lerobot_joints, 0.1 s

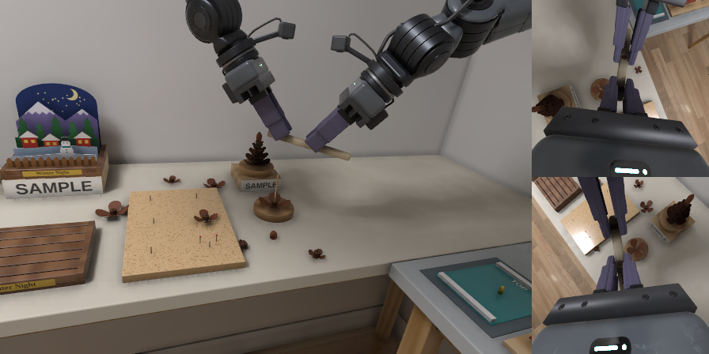R joints 39 49 -89 116 -18 -32 -124, 351 -56 181, 31 53 -79, 86 -50 0, 15. L joints 57 26 -87 84 -59 6 -160, 382 -3 191, -30 -53 -80, -87 50 -1, 16. Torso joints 639. Base. Camera -144 221 354, 85 -33 -41, -32 -94 10
{"right_j1.pos": 38.8, "right_j2.pos": 49.2, "right_j3.pos": -89.1, "right_j4.pos": 115.8, "right_j5.pos": -18.5, "right_j6.pos": -32.0, "right_j7.pos": -124.1, "right_grip.pos": 16, "left_j1.pos": 56.6, "left_j2.pos": 26.2, "left_j3.pos": -87.0, "left_j4.pos": 84.5, "left_j5.pos": -59.4, "left_j6.pos": 6.4, "left_j7.pos": -159.8, "left_grip.pos": 17, "t1.pos": 639.5, "forward.pos": 0.0, "left.pos": 0.0, "turn_left.pos": 0.0}

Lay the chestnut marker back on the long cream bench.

{"right_j1.pos": 38.8, "right_j2.pos": 49.8, "right_j3.pos": -89.2, "right_j4.pos": 116.2, "right_j5.pos": -18.5, "right_j6.pos": -31.8, "right_j7.pos": -124.1, "right_grip.pos": 0, "left_j1.pos": 56.6, "left_j2.pos": 26.5, "left_j3.pos": -87.2, "left_j4.pos": 84.3, "left_j5.pos": -59.5, "left_j6.pos": 5.6, "left_j7.pos": -159.8, "left_grip.pos": 31, "t1.pos": 639.5, "forward.pos": 0.0, "left.pos": -0.1, "turn_left.pos": 0.0}
